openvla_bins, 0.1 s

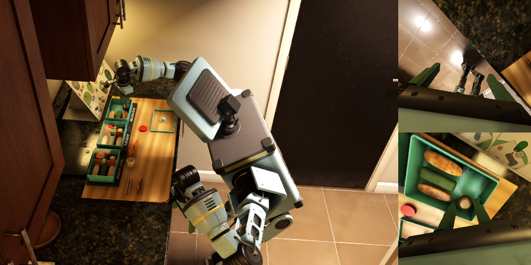R -382 -154 2188, -5 74 67, -60 -56 57, 41. L -56 300 1504, -6 74 67, -50 -61 62, 110. Base. Camera 1446, 6 -74 -67

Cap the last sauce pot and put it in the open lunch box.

135 130 118 128 127 127 95 128 128 128 128 128 128 255 128 128 128
